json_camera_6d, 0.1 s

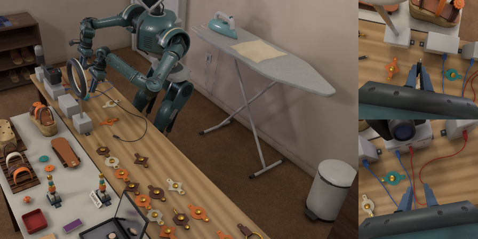R -577 -314 2220, -29 86 43, -56 -51 65, 29. L -456 -158 1967, -35 85 40, -53 -53 67, 10. Base. Camera 1211, 5 -81 -59
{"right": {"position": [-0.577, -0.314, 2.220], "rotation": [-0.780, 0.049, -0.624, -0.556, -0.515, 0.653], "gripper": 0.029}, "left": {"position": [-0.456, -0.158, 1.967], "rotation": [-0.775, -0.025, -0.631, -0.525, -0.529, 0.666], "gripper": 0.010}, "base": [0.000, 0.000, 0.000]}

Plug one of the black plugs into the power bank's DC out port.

{"right": {"position": [-0.577, -0.314, 2.220], "rotation": [-0.780, 0.049, -0.624, -0.556, -0.514, 0.653], "gripper": 0.029}, "left": {"position": [-0.465, -0.160, 1.976], "rotation": [-0.748, 0.000, -0.664, -0.569, -0.514, 0.641], "gripper": 0.000}, "base": [0.000, 0.000, 0.000]}
